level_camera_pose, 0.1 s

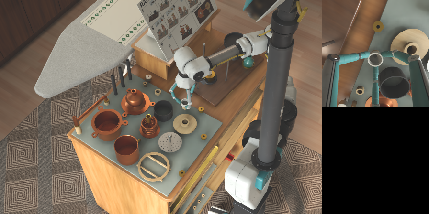R 45 1568 1141, 0 100 0, -69 0 -73, 32, tips 0 -21 199, 18 11 199, -20 12 199. Base. Camera 1615, -3 81 58, 100 4 0
R511892535500600500431500427032t500500500i500500500m500500500 B500500500

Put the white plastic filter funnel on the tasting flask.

R511889535500600500431500427017t500514496i482489494m517490494
